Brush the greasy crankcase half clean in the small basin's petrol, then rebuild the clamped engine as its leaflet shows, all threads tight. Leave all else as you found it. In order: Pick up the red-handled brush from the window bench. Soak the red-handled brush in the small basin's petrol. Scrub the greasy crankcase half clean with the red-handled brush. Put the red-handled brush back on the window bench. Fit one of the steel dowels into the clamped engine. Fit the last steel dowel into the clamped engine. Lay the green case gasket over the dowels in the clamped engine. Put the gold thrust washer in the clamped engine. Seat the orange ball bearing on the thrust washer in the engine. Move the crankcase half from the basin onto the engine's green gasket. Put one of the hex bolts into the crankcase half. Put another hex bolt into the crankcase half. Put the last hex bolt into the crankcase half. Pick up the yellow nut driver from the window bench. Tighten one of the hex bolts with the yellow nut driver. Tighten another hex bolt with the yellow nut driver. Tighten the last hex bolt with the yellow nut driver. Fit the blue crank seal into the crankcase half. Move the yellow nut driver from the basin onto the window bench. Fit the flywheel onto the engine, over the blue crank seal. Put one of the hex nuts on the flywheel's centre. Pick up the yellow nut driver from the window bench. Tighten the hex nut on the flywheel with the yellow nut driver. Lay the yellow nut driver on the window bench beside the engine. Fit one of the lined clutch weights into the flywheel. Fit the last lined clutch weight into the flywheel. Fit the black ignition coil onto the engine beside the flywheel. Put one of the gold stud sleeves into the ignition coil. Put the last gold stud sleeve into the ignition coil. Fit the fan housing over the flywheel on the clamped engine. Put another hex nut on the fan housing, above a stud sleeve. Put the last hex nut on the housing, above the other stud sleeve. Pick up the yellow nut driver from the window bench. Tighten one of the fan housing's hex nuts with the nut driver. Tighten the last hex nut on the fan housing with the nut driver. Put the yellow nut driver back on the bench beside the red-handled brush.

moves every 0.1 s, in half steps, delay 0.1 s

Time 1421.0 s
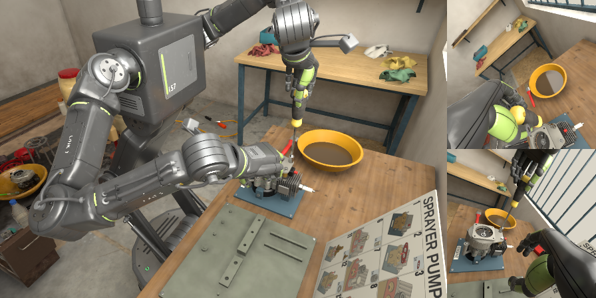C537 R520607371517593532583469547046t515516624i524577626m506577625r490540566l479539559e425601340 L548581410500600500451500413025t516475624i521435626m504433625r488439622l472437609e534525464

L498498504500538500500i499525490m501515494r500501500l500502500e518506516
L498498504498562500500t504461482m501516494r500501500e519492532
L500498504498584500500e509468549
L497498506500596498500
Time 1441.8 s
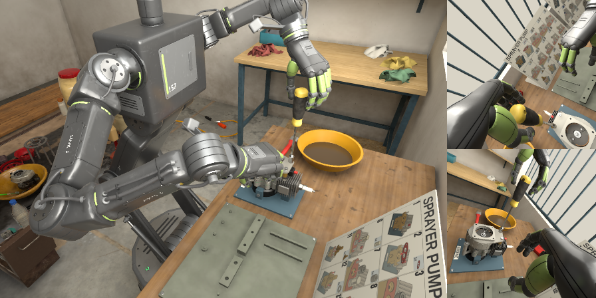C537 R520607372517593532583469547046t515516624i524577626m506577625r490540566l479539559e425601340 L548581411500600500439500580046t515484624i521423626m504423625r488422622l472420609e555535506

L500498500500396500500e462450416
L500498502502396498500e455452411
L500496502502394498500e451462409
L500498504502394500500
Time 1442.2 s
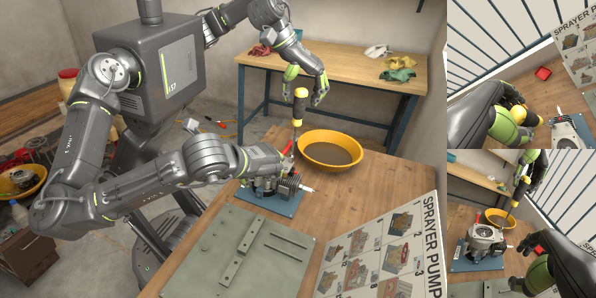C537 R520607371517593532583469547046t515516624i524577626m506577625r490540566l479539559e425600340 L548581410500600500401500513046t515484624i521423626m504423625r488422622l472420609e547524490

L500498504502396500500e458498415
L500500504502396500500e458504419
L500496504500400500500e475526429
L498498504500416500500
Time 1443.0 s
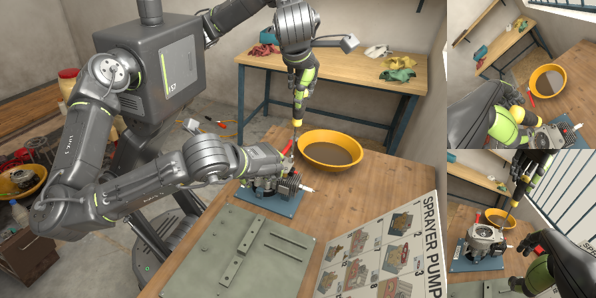C537 R520607371517593532583469547046t515516624i524577626m506577625r490540566l479539559e425601340 L548581410500600500451500413046t515484624i521423626m504423625r488422622l472420609e534525464

hold
Lt500495500i500505500m500505500r500505500l500504500
hold
Lt500495500i500506500m500505500r500506500l500504500
Lt500496500i500506500m500505500r500506500l501504500
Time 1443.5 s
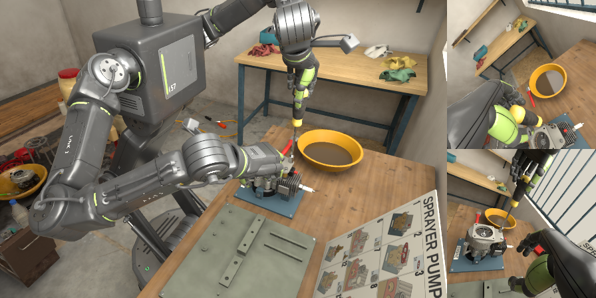C537 R520607371517593532583469547046t515516624i524577626m506577625r490540566l479539559e425601340 L548581410500600500451500413039t515480624i521426626m504427625r488426622l472423609e534525463

Lt500496500i500506500m500505500r500506500l501505500
Lt500496500i500506500m500506500r500506500l500504500
Lt499500500i500506500m500501500r500506500l500504500
Li500506500r500506500l500505500
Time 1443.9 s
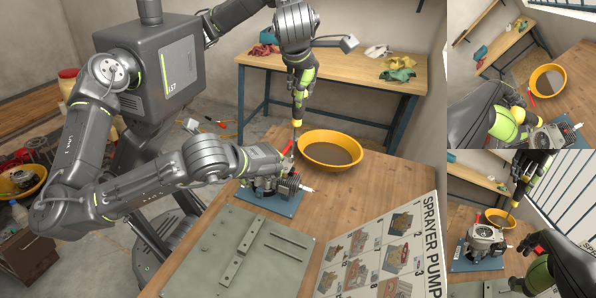C537 R520607371517593532583469547046t515516624i524577626m506577625r490540566l479539559e425601340 L548581410500600500450500413029t515477625i521434626m504432626r488433622l473429609e534525463

Li500506500r500506500l500505500
Lt501489498i500504499m500504499l500507500
Lt502478495i500508497m500506498
Lt502477494i500509496m500506498
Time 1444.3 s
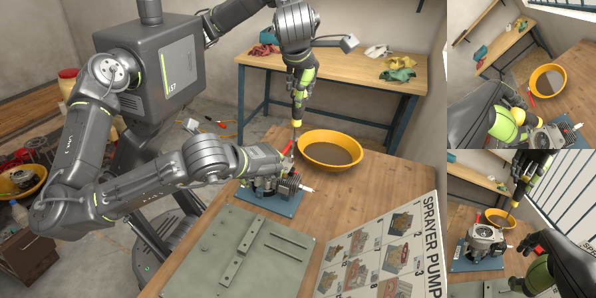C537 R520607371517593532583469547046t515516624i524577626m506577625r490540566l479539559e425601340 L548581410500600500451500413027t515478625i521438626m504433626r488441622l472435610e534525464

L498498504500506500500t502476492i499513495m500508497
L498500504500530500500t502473490i499515494m501510496e515506512
L498498504500558500500t502472490i499517494m501511496
L499498506500582500500t503470489i499518493m501512496e515474548
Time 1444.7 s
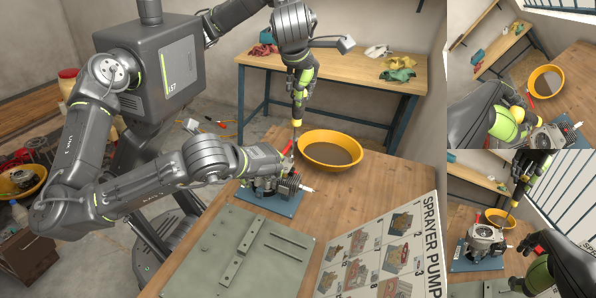C537 R520607371517593532583469547046t515516624i524577626m506577625r490540566l479539559e425600340 L548581410500600500442500418024t516473624i521437625m504432625r488441622l472438609e536525465

L497498506498600500500t503467486i499520492m501513495
L495498506498606500500t503463484i499522491m501514495e526480575
L498500504500606500500t503462482i499523490m501515494
L498500504500608500500t503462483
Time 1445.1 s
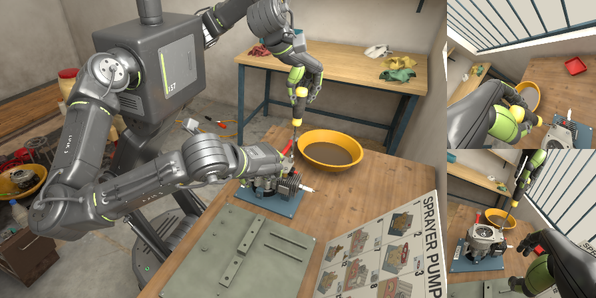C537 R520607371517593532583469547046t515516624i524577626m506577625r490540566l479539559e425600340 L548581410500600500403500477023t516473624i522437625m504432626r488441622l472438609e541520479

L496500504498608500500
L497500506498606500500
L497500506500606500500m500518493
L497500506500600500500
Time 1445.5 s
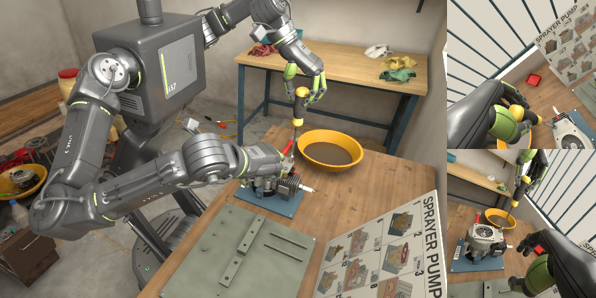C537 R520607371517593532583469547046t515516624i524577626m506577625r490540566l479539559e425600340 L547581411502600500417502555021t516471623i525440625m504431626r488441622l472438609e550526498

L499500506498594502500e527556555
L502500504498592502500
L502498502500590502500
L502498502500590502500e526588487
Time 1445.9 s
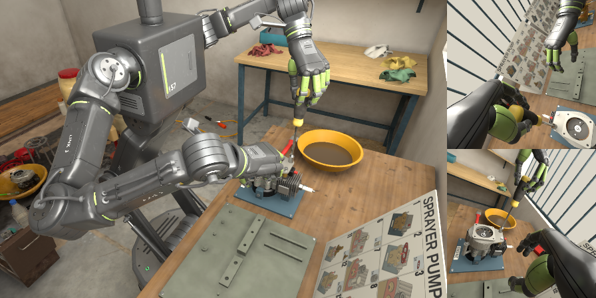C537 R520607371517593532583469547046t515516624i524577626m506577625r490540566l479539559e425600340 L547581411502600499477502597020t516471623i525441624m502431626r488441622l472438609e557538511

L502498504500592502500
L502500504500594500500
L500498504500600498500
L500498504500602500500
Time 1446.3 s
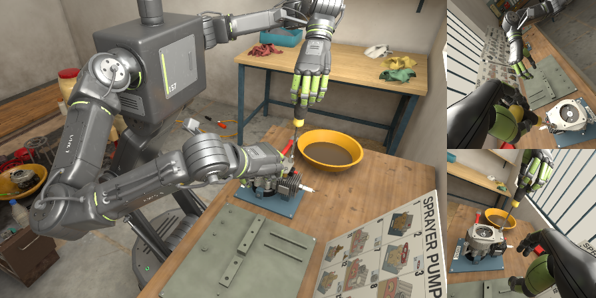C537 R521607371517593531583469547046t515516624i524577626m506577625r490540566l479539559e425600340 L548581412501600498545501589020t516471623i525441624m502431626r487441622l472438609e561553505

L500498502500588500500
L500498502500568500500t504464483i495521490m502519492r500500499e486498436
L500498504500536500500
L500496504500510498500
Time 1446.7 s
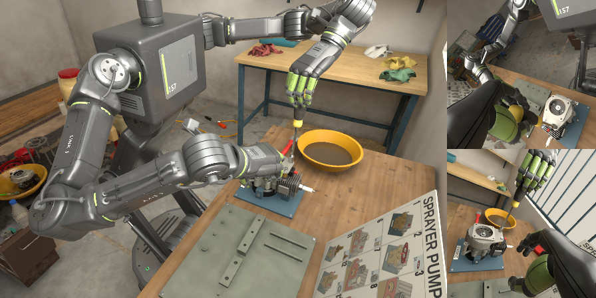C537 R520607371517593532583469547046t515516624i524577626m506577625r490540566l479539559e425601340 L548581412499600498590501543019t516471623i527443624m502431626r487441622l472438609e559557490

Lt503471489i490513494m502518493
Lt502475491i490511495m502517494
L498498504500500500500t503475491i493512495r500503499
Lt506476492i498510497m502516494
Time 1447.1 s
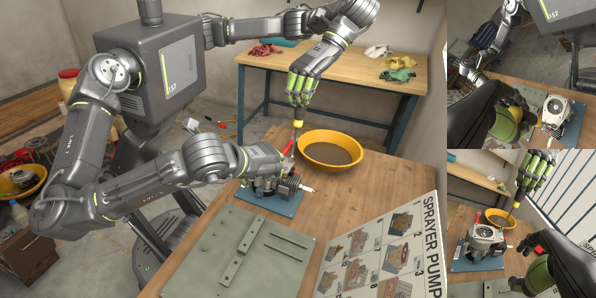C537 R520607372517593531583469547046t515516624i524577626m506577625r490540566l479539559e425601340 L548581412500600498592501539020t513471624i522443624m502431626r487440621l472438609e559556488

Lt504488497i500504499m502508498r501502499
Lt501500500i501500500m500499500r500499500
Lt500502500i500497500m500498500r500497500l500497500
Lt500503500i500495500m500496500r500495500l500495500
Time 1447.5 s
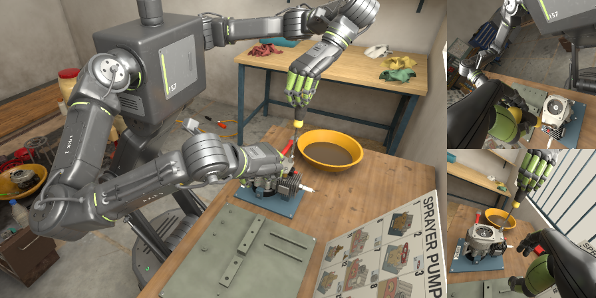C537 R520607371517593532583469547046t515516624i524577626m506577625r490540566l479539559e425601340 L548581412500600498592501539022t513473624i522443624m503430626r487440621l472438609e559556488

Lt501511500i500485501m500490499r501485500l499484500
Lt502511500i500480501m501489499r501485500l499485500
Lt501507500i499487500m501496499r501489500l501489499
Lt501502500i499495500m501503500r500496500
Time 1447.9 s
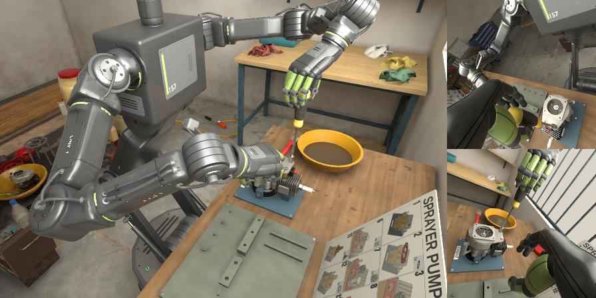C537 R520607371517593532583469547046t515516624i524577626m506577625r490540566l479539559e425601340 L548581412500600498592501539043t514482624i522428625m503420626r487426622l471424610e559556488

Ll501499500
hold
L500498502500496500500
L500498502500490500500
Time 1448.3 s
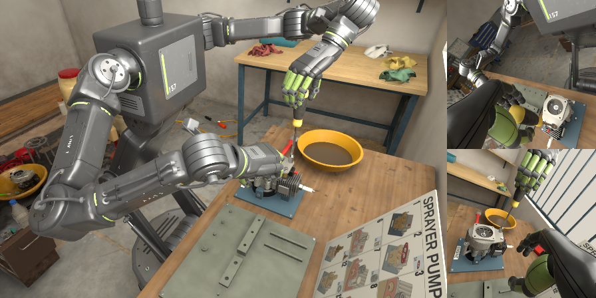C537 R520607371517593532583469547046t515516624i524577626m506577625r490540566l479539559e425601340 L548581412500600498592501539047t515484624i522423625m504423626r487422622l473420609e559556488

L498498504500470500500
L498498504500440498500
L498498504502416498500e509486569
L496498502502404500500
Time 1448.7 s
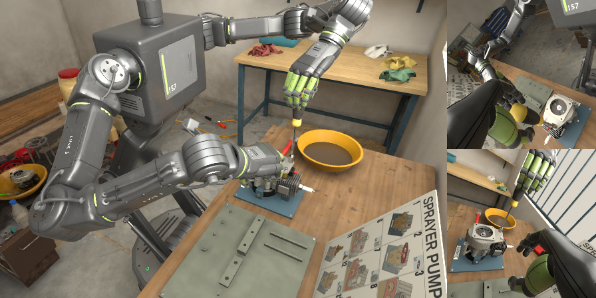C537 R520607371517593532583469547046t515516624i524577626m506577625r490540566l479539559e425601340 L548581411501600499579500561046t515484624i521423625m504423626r487422622l473420609e560556495

L496498500500402500500
L496498500498406500500e491450549
L496498500498408500500
L498498500500408502500e483438510
